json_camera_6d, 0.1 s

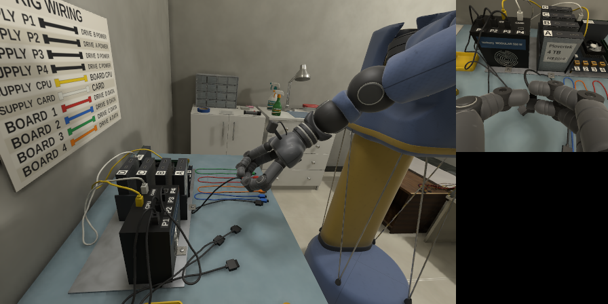R 36 74 527, -78 59 19, -9 -41 91, 3, tips 0 -16 158, 15 4 159, -15 15 160. Base. Camera 1231, 7 -91 -41
{"arm": {"position": [0.036, 0.074, 0.527], "rotation": [-0.616, -0.692, -0.376, -0.088, -0.415, 0.906], "gripper": 0.003, "thumb": [0.000, -0.016, 0.158], "index": [0.015, 0.004, 0.159], "middle": [-0.015, 0.015, 0.160]}, "base": [0.000, 0.000, 0.000]}

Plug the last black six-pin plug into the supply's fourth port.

{"arm": {"position": [0.010, 0.069, 0.507], "rotation": [-0.459, -0.779, -0.427, -0.103, -0.430, 0.897], "gripper": 0.000, "thumb": [0.000, -0.003, 0.150], "index": [0.015, -0.005, 0.153], "middle": [-0.015, 0.002, 0.154]}, "base": [0.000, 0.000, 0.000]}
